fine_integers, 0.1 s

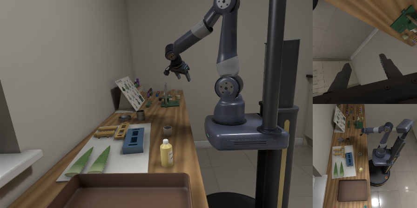R 260 -274 1100, -30 -62 -72, 78 -59 19, 64. Base. Camera 311 913 1233, 11 -97 -24, -99 -10 -8
26009,-27444,110026,23165,10486,-7790,6419,0,0,0

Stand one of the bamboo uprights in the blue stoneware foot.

30451,-26083,107719,24500,9923,-5979,6419,-7,11,-1
